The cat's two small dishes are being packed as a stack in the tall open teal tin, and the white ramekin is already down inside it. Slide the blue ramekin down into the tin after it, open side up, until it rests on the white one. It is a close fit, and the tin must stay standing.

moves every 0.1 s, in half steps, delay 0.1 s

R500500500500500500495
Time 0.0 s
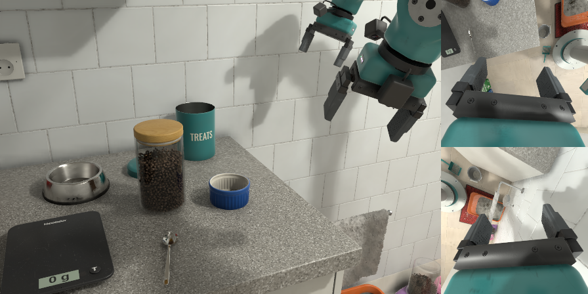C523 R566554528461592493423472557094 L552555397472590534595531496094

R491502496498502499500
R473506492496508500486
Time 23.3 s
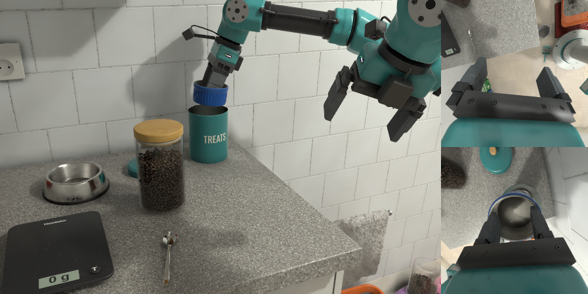C523 R493570510460591493482500598055 L552555397472590534595531496094

R491528512
R497528503501500498500
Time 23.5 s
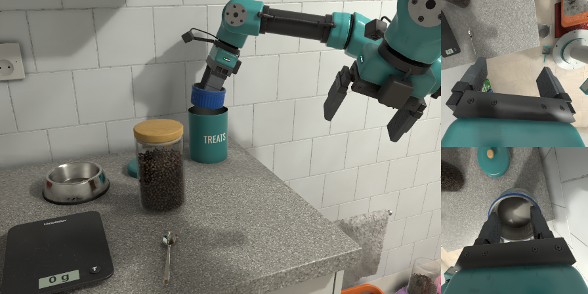C523 R491573512459591492482500598056 L552555397472590534595531496094

R500528500502500494500
R499536497500500494500
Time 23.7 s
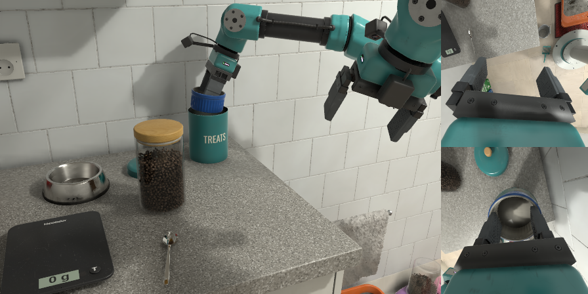C523 R491576512460591493482500598056 L552555397472590534595531496094

R498540499500500494500
R497544501500500494500
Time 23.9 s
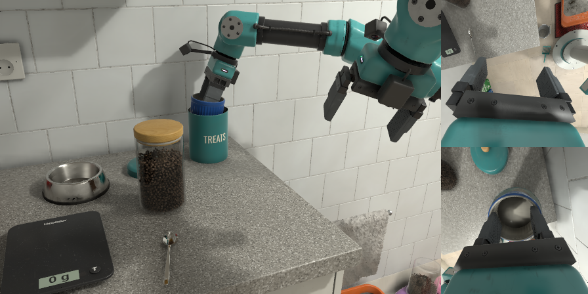C523 R491580512462592493482501598056 L552555397472590534595531496094

R496548499500500494500
R498544499502500494500
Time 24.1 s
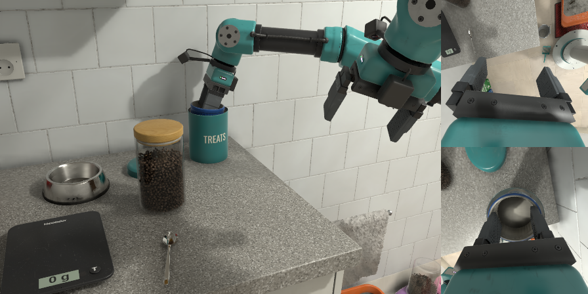C523 R491585511464593493482501598056 L552555397472590534595531496094

R498542499502500494500
R498536499502500494500
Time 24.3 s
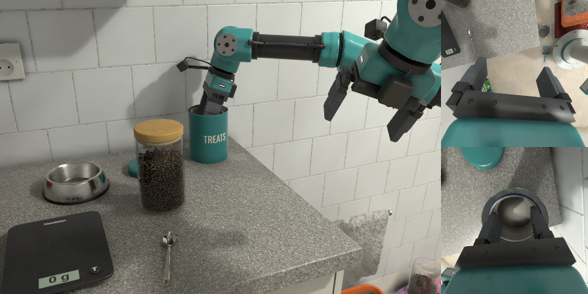C523 R490590511467594494482500598056 L552555397472590534595531496094

R499528502
R500524500499500497500
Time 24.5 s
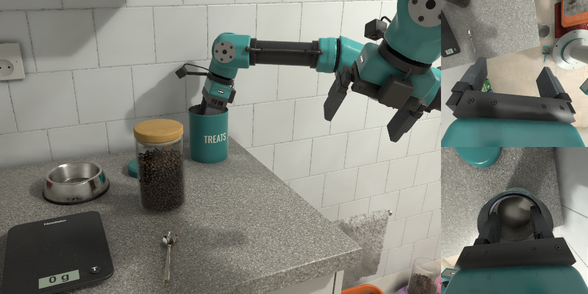C523 R490593511468595495482500598056 L552555397472590534595531496094

R500524500499500497500
R498522499
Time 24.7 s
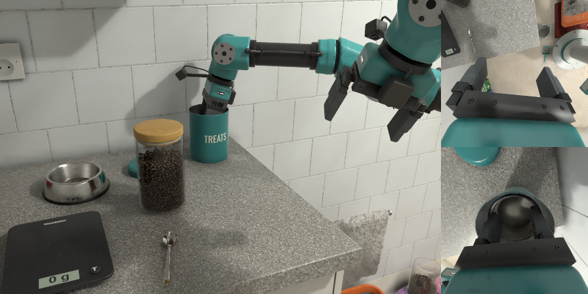C523 R490594511469595494482500598056 L552555397472590534595531496094

hold
hold
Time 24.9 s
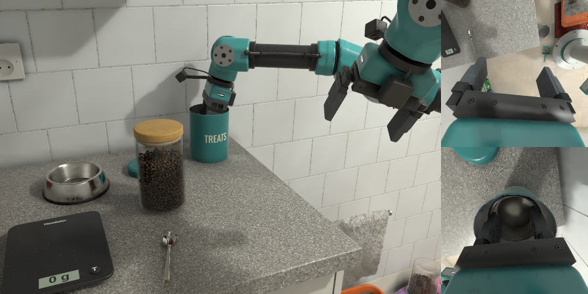C523 R491595511470595495482500598056 L552555397472590534595531496094

R496512500
hold
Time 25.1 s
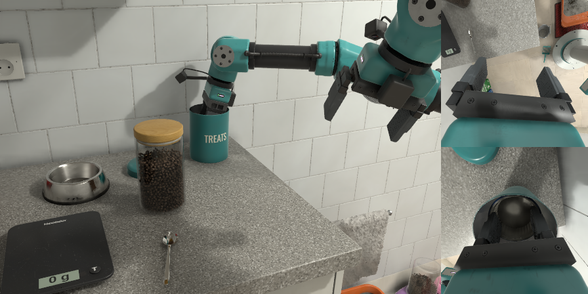C523 R491595511470595495482500598056 L552555397472590534595531496094

hold
hold
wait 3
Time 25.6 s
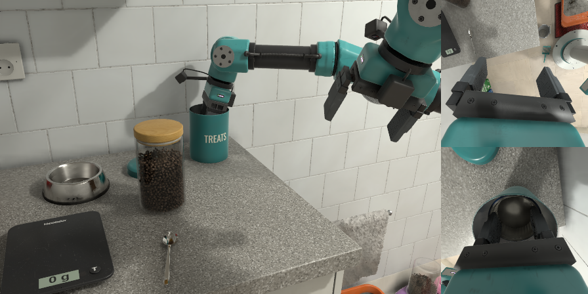C523 R491596511470595495482500598056 L552555397472590534595531496094

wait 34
R496508500499500502490
R496508500499500502490
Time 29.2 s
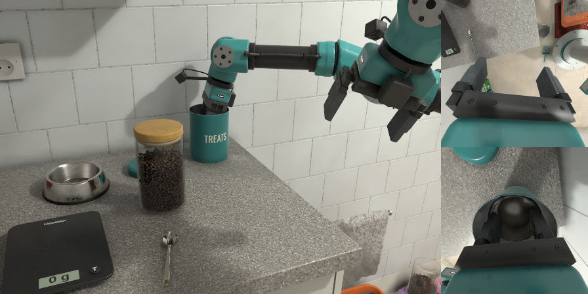C523 R491596511470595495483500598053 L552555397472590534595531496094

R498504499499500502490
R500498500499500502488
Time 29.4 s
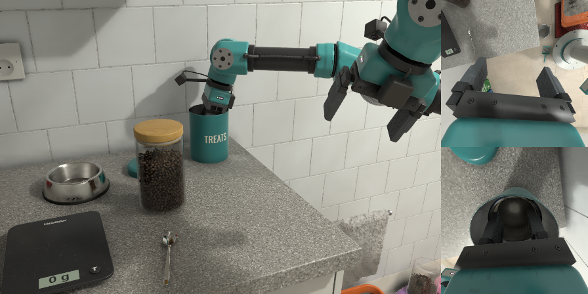C523 R490597512470595494483500598046 L552555397472590534595531496094

hold
R498500499500500500500
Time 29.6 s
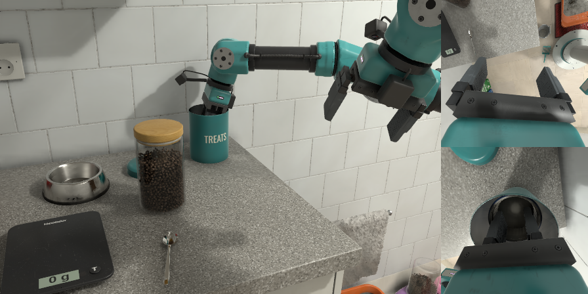C523 R490597512470595494483500598034 L552555397472590534595531496094

R498496499
R500482500499500504500
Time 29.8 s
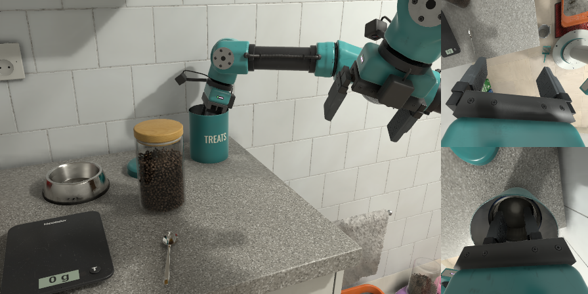C523 R490597511470595494483500598034 L552555397472590534595531496094

R500460500499500508500
R502436501498500510500
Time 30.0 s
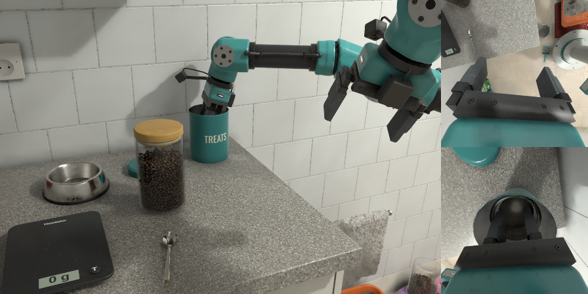C523 R490594512468594494483501598034 L552555397472590534595531496094

R503426499497500512511
R514422497499500514500
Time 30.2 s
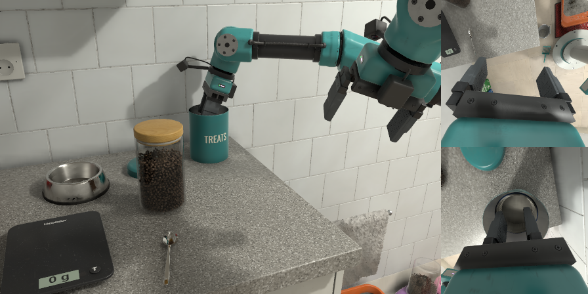C523 R490587511464593493482501598034 L552555397472590534595531496094

R527428491499500514531
R543436489497500512500
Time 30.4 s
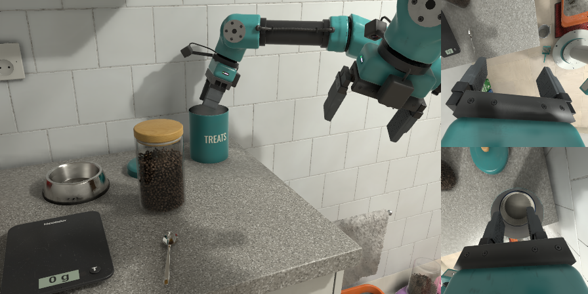C523 R492579511459591493482500598048 L552555397473590534595531496094

R553448486498500510533
R555456485499500508500
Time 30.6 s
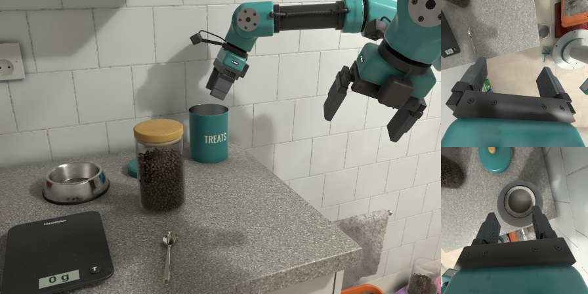C523 R497572510455589492483500598066 L552555397473590534595531496094

R553460485497500507524
R539472490498500506500
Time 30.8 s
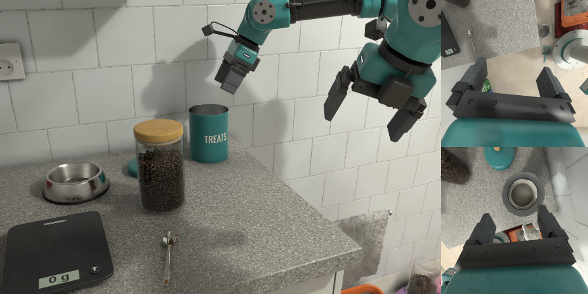C523 R503567508452587492483500598084 L552555397473590534595531496094

R526482493
R512492496
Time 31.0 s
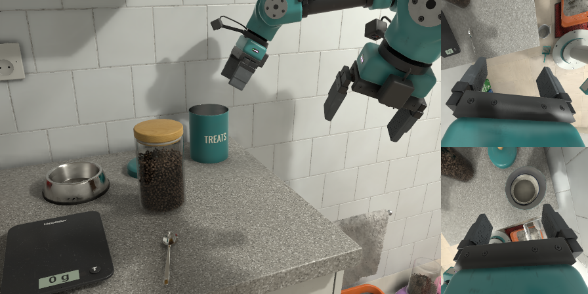C523 R507564507450586491483500598094 L552555397473590534595531496094

R504496500
hold
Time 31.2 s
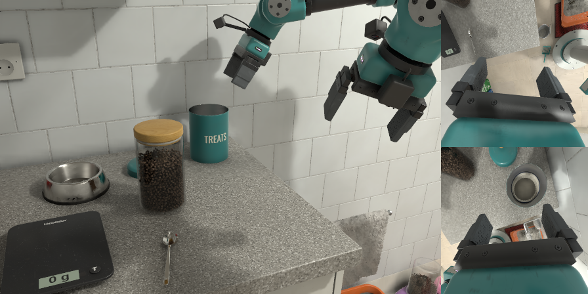C523 R508564506451586491483500598094 L552555397473590534595531496094

R500498500
hold
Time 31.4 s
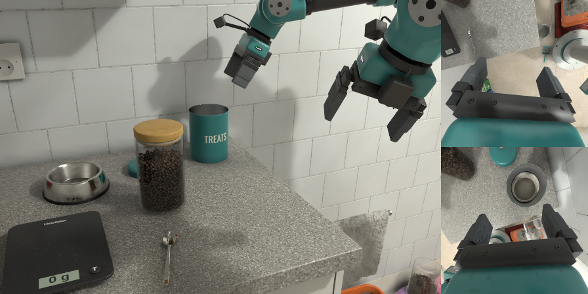C523 R508564506451586491483500598094 L552555397472590534595531496094

hold
hold
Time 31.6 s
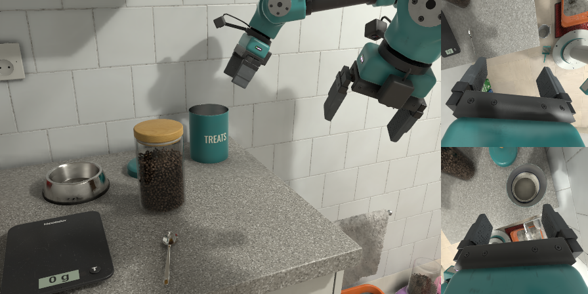C523 R508564506451586491483500598094 L552555397472590534595531496094

hold
hold
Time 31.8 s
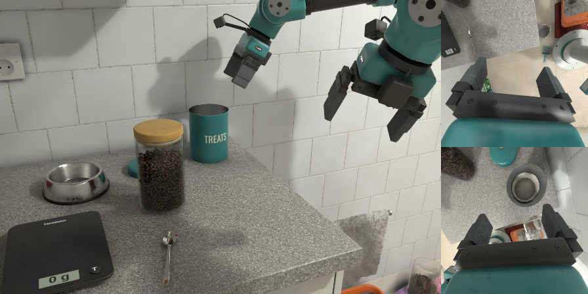C523 R508564506451586491483500598094 L552555397472590534595531496094

hold
hold
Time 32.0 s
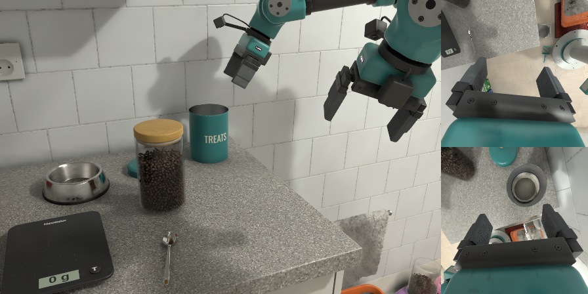C523 R508564506451586491483500598094 L552555397472590534595531496094

done
